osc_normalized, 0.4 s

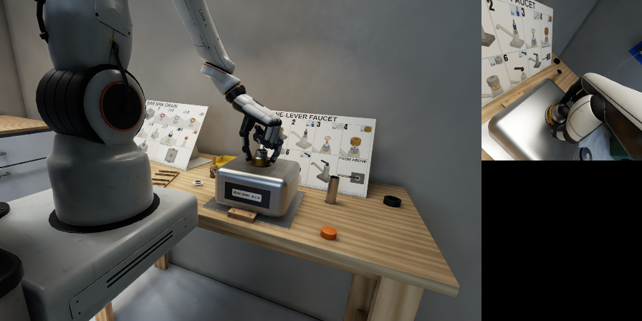R 512 -114 972, 0 -3 -100, 21 -98 3, 34, tips 18 28 177, 22 104 178, 9 63 90, -14 59 80, -31 59 72. Base. Camera -200 -335 1181, 88 36 -29, 39 -92 5

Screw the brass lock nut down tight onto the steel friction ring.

[0.002, -0.001, 0.013, 0.000, 0.000, 0.000, 0.40, 0.006, -0.041, 0.001, -0.001, 0.048, 0.003, 0.000, -0.003, 0.018, 0.000, -0.006, 0.010, -0.003, -0.005, 0.009, 0.000, 0.000, 0.000]
